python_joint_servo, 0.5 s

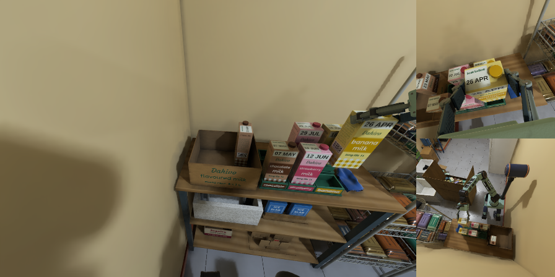R joints -52 -41 -70 96 -24 53 -20, 438 -336 338, 73 -3 -68, -3 -100 0, 88. Torso joints 180. Base. Head 4 35. Camera 8 140 553, 81 5 -58, 6 -100 0
arm.servo_j([-0.908, -0.721, -1.215, 1.682, -0.420, 0.934, -0.355])
arm.gripper.move(0.088)
torso.move(0.180)
base.move(0.000, 0.000, 0.000)
head.move(0.063, 0.619)

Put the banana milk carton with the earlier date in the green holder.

arm.servo_j([-0.876, -0.754, -1.288, 1.911, -0.498, 0.726, -0.315])
arm.gripper.move(0.079)
